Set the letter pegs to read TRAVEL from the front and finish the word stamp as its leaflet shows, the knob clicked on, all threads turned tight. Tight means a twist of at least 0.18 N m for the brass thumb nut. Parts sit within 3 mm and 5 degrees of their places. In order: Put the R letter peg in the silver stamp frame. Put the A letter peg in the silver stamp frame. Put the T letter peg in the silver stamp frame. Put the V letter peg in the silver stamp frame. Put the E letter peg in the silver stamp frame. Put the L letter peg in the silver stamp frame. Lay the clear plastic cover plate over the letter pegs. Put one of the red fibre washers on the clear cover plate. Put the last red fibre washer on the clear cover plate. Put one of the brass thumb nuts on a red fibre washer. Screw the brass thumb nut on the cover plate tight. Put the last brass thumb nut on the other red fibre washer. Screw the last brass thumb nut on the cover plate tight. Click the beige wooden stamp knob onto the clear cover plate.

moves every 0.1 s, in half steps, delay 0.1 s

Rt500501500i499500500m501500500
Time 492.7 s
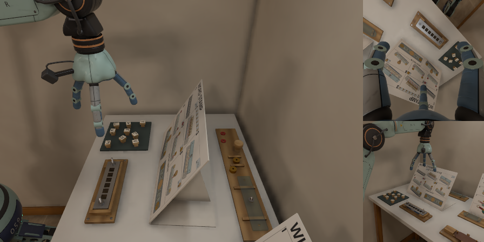C535 R454574369500600500484500599142t500418647i571541647m429541647e369532369

R499496503500504500500t500512500i490494500m510494500
R498492508498510501500
R495504522497530502500t500511499i491495499m509495499
R493526542495554503500t500507499i491495499m509495499
R490544556492574502500t500506500i490495500m510495500
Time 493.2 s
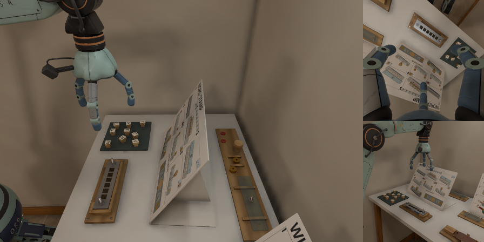C535 R453574372499600498500502600122t500431647i560534647m440534647e369532369

R488552564489584502500t500505500i490494500m510494500
R488556564487588501500t500505500i489494500m511494500
R487558567487592501500t500507500i490494500m510494500
R487558567487592498500t500508500i490494500m510494500
R488556564486588497500t500509500i490494500m510494500
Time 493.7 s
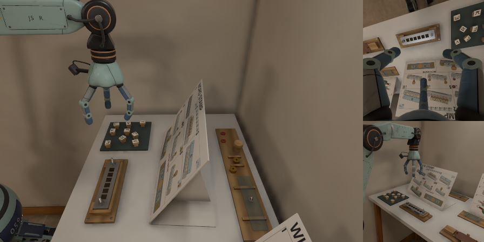C535 R450589389493599490572512569092t500441646i544526647m456526647e370532373

R488558564484588493500t500509500i490494500m510494500
R487562567484590493500t500509500i490494500m510494500
R487564567483590492500t500510500i490494500m510494500
R489564566482588490500t500512500i489494500m510494500
R487566567479588489500t500512500i490494500m510494500
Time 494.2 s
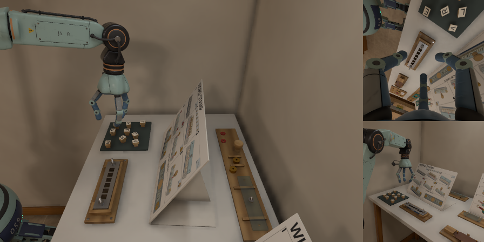C535 R446605407488598482599511491060t500455647i530517647m470517647e375536380

R487568567478588488500t500512500i495497500m505497500
R488566564479586485500t500512500i497498500m504498500
R488564561479582485500t500503499i495497498m505497498
R489556551483570487500t500511496i483490492m517490492
R491542536487548490500t500504499i495497498m505497498
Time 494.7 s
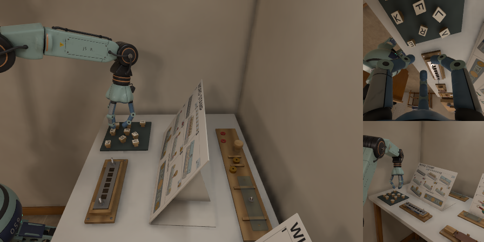C535 R443623424482595474564491423035t500470646i520512646m480512646e384543391

R495530522491530494500t500514496i487493494m513493494
R497522511495518496500t500499502i509505504m491505504
R499518506499510498500
R499516503499504498500i511506505m489506505
R499516503499502498500
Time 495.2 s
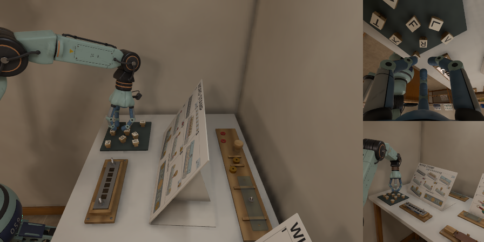C535 R442630428480594472545483412028t500476646i518510645m482510645e387547396

R499516503
R500516500
R502516499
R500516500
R500516500
